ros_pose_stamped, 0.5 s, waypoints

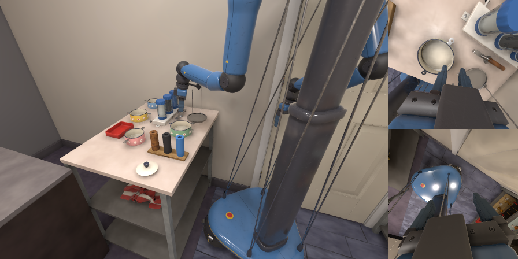R 171 -206 831, 0 0 -100, 0 -100 0, 94. L 415 338 916, 11 8 -99, 94 -35 7, 30. Base. Camera -513 593 1333, 81 -29 -51, -34 -94 -1
right_pose: {position: {x: 0.1709, y: -0.2057, z: 0.8306}, orientation: {x: 1.000, y: 0.000, z: 0.002, w: 0.001}}
right_gripper: {position: 0.0940}
left_pose: {position: {x: 0.4147, y: 0.3380, z: 0.9156}, orientation: {x: -0.818, y: -0.572, z: -0.067, w: 0.001}}
left_gripper: {position: 0.0300}
base: {forward: 0.0000, left: 0.0000, turn_left: 0.000}

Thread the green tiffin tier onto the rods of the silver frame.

right_pose: {position: {x: 0.1711, y: -0.2056, z: 0.8306}, orientation: {x: 1.000, y: 0.000, z: 0.001, w: 0.001}}
left_pose: {position: {x: 0.4173, y: 0.3295, z: 0.8681}, orientation: {x: -0.852, y: -0.521, z: -0.052, w: -0.006}}
base: {forward: 0.0000, left: -0.0001, turn_left: 0.000}
